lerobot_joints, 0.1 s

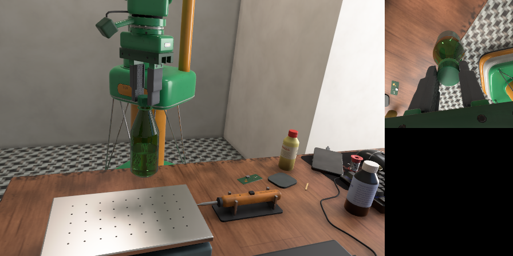R joints -45 15 7 16 -10 23 -138, 608 422 177, 0 0 -100, -5 -100 0, 30. Camera 1068 755 330, -84 -41 -36, -46 88 8
{"j1.pos": -45.1, "j2.pos": 15.0, "j3.pos": 6.7, "j4.pos": 16.5, "j5.pos": -10.0, "j6.pos": 22.9, "j7.pos": -138.0, "grip.pos": 32}

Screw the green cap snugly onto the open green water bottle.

{"j1.pos": -45.1, "j2.pos": 15.0, "j3.pos": 6.6, "j4.pos": 16.5, "j5.pos": -10.0, "j6.pos": 22.9, "j7.pos": -138.0, "grip.pos": 0}
